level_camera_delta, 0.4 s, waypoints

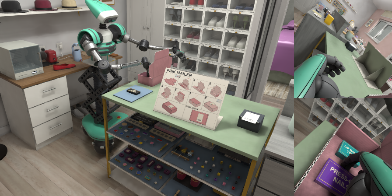R 54 727 1846, 0 100 0, 64 0 77, 71, tips 15 4 125, 24 90 126, 6 90 125, -10 42 63, -22 40 56. L 297 562 1994, -45 21 -87, -88 2 47, 60, tips 15 -9 125, 21 -84 125, 4 -84 125, -12 -85 122, -27 -87 109. Base. Camera 1594, 1 44 90, 100 -3 0

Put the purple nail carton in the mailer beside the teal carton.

R497441500500501501483t501516500i500492500m499491500r500499500l501500501 L501500500500500500499t500500500i500500500m500500500r500500500l499501500 B500500500
